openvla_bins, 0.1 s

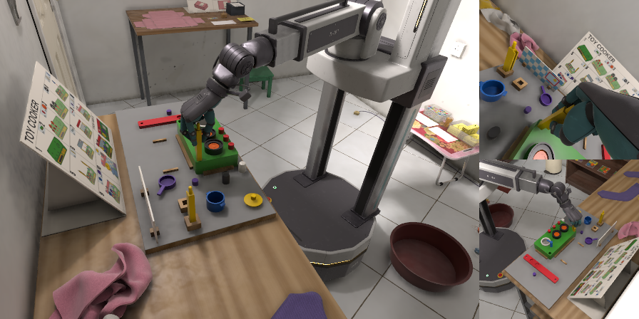R -113 -55 885, -6 79 61, -89 23 -39, 9, tips 15 35 121, 23 60 122, 7 58 123, -8 28 64, -17 31 57. Base. Camera 1473, 4 -79 -61

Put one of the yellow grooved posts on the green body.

128 130 129 128 128 128 0 128 128 128 128 128 128 128 128 128 128 128 128 128 128 128 128 128 128
